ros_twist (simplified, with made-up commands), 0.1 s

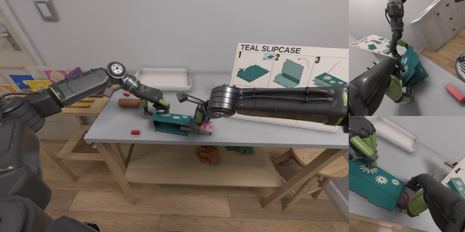R 498 86 819, -3 17 -98, 98 20 0, 51, tips 17 12 124, 20 78 125, 4 78 125, -13 78 121, -28 76 109. L 479 243 834, 2 -29 -96, -13 95 -29, 29, tips 16 -17 107, 16 -78 108, 6 -44 74, -10 -40 66, -21 -39 59. Base. Head 21 41. Camera 98 31 1209, 70 26 -66, 35 -94 0

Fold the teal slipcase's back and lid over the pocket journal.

right_twist: {linear: {x: 0.000, y: 0.000, z: 0.000}, angular: {x: 0.00, y: 0.00, z: 0.00}}
right_gripper: {position: 0.037}
right_thumb: {thumb_x: 0.000, thumb_y: 0.000, thumb_z: 0.000}
right_index: {index_x: 0.000, index_y: 0.000, index_z: 0.000}
right_middle: {middle_x: 0.000, middle_y: 0.000, middle_z: 0.000}
right_ring: {ring_x: 0.000, ring_y: 0.000, ring_z: 0.000}
right_little: {little_x: 0.000, little_y: 0.000, little_z: 0.000}
left_twist: {linear: {x: 0.000, y: -0.032, z: -0.007}, angular: {x: -0.29, y: -0.04, z: 0.01}}
left_gripper: {position: 0.029}
left_thumb: {thumb_x: 0.000, thumb_y: 0.000, thumb_z: 0.000}
left_index: {index_x: 0.000, index_y: 0.000, index_z: 0.000}
left_middle: {middle_x: 0.000, middle_y: 0.000, middle_z: 0.000}
left_ring: {ring_x: 0.000, ring_y: 0.000, ring_z: 0.000}
left_little: {little_x: 0.000, little_y: 0.000, little_z: 0.000}
cmd_vel: {linear: {x: 0.000, y: 0.000}, angular: {z: 0.00}}
head: {pan: 0.00, tilt: 0.00}
